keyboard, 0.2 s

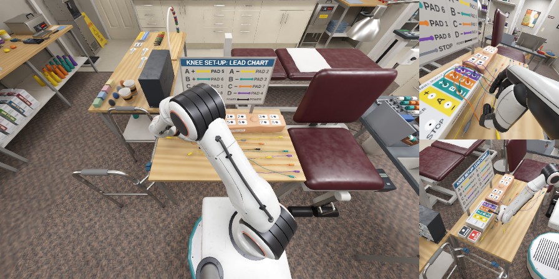R -84 749 574, 4 93 37, 99 -7 7, 20, tips 24 38 155, 24 95 157, 9 62 105, -14 57 94, -30 55 85. Base. Head 0 54. Camera 864, 0 81 58, 100 0 0

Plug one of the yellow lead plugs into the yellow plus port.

> a1 r4 w6 k3 q5 l5 x8 index 0 -1 0
